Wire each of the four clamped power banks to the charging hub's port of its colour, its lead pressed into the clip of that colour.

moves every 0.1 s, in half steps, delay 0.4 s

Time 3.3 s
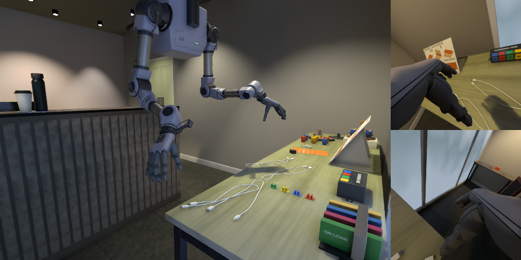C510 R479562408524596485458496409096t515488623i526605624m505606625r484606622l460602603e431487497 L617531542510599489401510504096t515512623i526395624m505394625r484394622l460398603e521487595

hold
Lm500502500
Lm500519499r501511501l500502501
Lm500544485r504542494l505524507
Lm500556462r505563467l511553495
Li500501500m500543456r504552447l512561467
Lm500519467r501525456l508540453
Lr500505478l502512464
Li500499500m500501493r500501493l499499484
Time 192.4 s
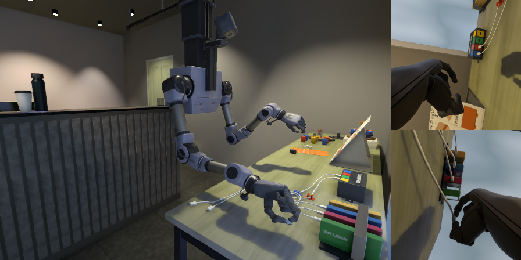C510 R568587376510546412598478499002t515533608i522555609m505545563r488543556l472540551e490566481 L656551536568573508470518594015t515474608i523433609m505456574r489460566l473462560e567569591

R515500514508458504500t503516492i499485489
R516500513508456504500t504518491i499483488
R515500511509456506500t503518491
R516500508509458506500
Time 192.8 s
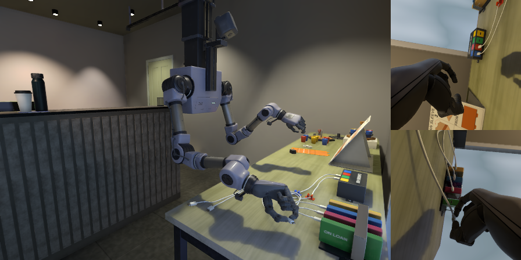C510 R571588379529550419595481523002t515533608i522555609m505545563r488543556l472540551e484565475 L656551536568573508470518594015t515474608i523433609m505456574r489460566l473462560e567569591

R519504506509464506500
R524508503509472506500
R529514496510484508500
R535516490510492508500t503514493i499486491m500500499
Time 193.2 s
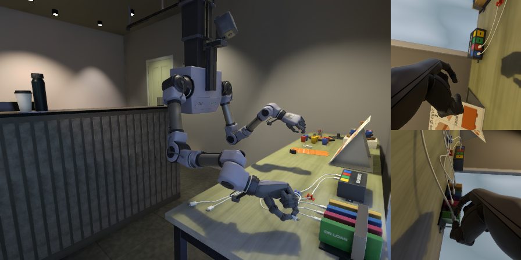C510 R575588383551555434585482550002t515533608i522555609m505545563r488543556l472540551e481561464 L656551536568573508470518594015t515474608i523433609m505456574r489460566l473462560e567569591

R532514487507498507500t502512495i499488493r500500499
R525510487505500507500t502509496i499491494
R515508490t502508497i499491495
R508504494i499492495
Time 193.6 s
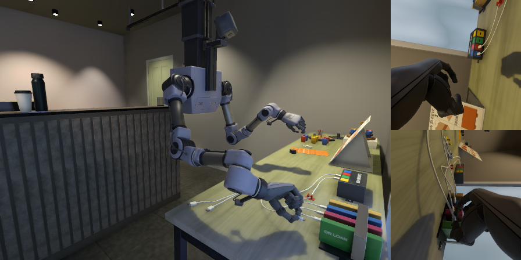C510 R581590384561561449573482566002t515533608i522555609m505545563r488543556l472540551e488554456 L656551536568573508470518594015t515474608i523433609m505456574r489460566l473462560e567569591

R503502498
R502500499r500500501
hold
hold
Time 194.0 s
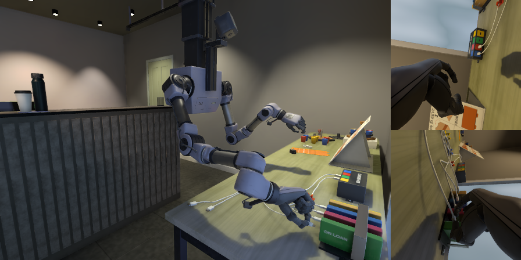C510 R587592382559565452573482566002t515533608i522555610m505545562r488543555l472540551e497549452 L656551536568573508470518594015t515474608i523433609m505456574r489460566l473462560e567569591

R502500499501500502500
R506500498502498506500
R506498498502498506500
R505500497
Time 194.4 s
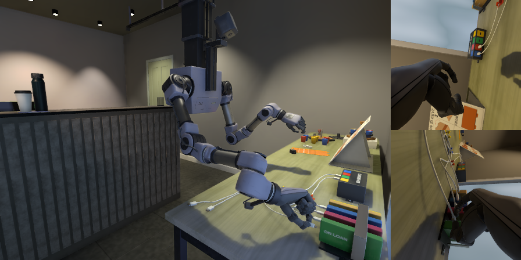C510 R587592381559565452573482566002t515533609i522555610m505545562r488543556l472540551e498548452 L656551536568573508470518594015t515474608i523433609m505456574r489460566l473462560e567569591

R502502496501500502500
R502500496
R503500498
R503500498
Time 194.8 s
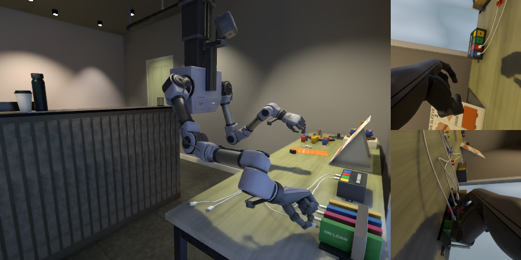C510 R588592381557568454573484566002t515533609i522555610m505545562r488543556l472540551e500547451 L656551535568573508470518594015t515474608i523433609m505456574r489460566l473462560e567569591

R505500497
hold
R502498496t501509496i499491494m500500501
Rt501511495i499489493
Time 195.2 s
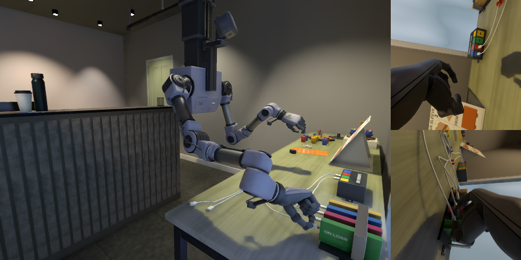C510 R589593381557568454573484566002t515533609i522555610m505545562r488543556l472540551e501545450 L656551536568573508470518594015t515474608i523433609m505456574r489460566l473462560e567569591

Rt502513494i499488492
Rt503514494i499486491
Rt503518491i499483488
R503498498t504520489i499482486
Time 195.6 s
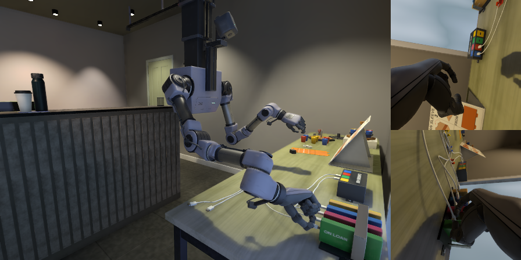C510 R589593380557568454573484566002t515533608i522555609m505545562r488543556l472540551e502545450 L656551536568573508470518594015t515474608i523433609m505456574r489460566l473462560e567569591

Rt504521489i499481486
hold
R502498496
hold
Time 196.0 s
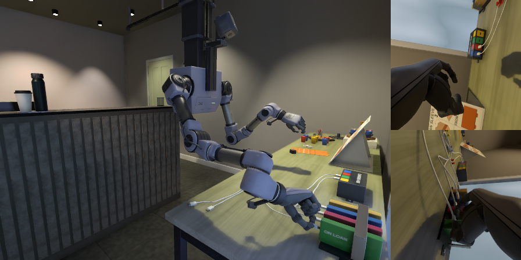C510 R589593380557568454573484566002t515533608i522555609m505545563r488543556l472540551e502545450 L656551536568573508470518594015t515474608i523433609m505456574r489460566l473462560e567569591

R504498495
R507498493
R510496490
R512494489
R514494488
R515496487
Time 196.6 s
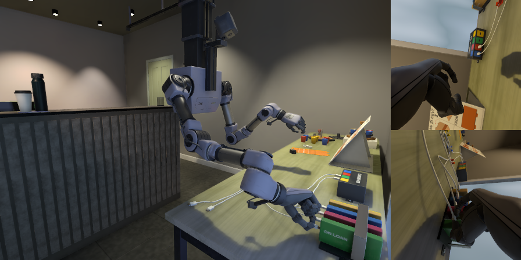C510 R589593380557568454573484566002t515533608i522555609m505545563r488543556l472540551e502544450 L656551536568573508470518594015t515474608i523433609m505456574r489460566l473462560e567569591

R515498487
R515498487
R515496487
hold
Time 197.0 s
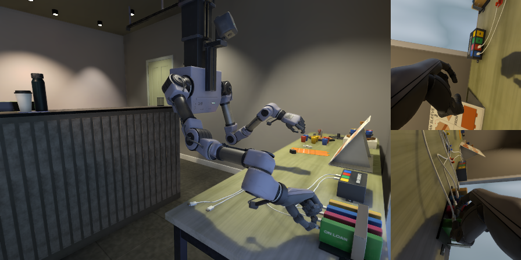C510 R590592379557569454573484566002t515533608i522555609m505545563r488543556l472540551e504542449 L655551536568573508470518594015t515474608i523433609m505456574r489460566l473462560e567569591

hold
R510496493t502513494i499488493
R507498495t500502499i500498499
R506500498t500499500i500501500
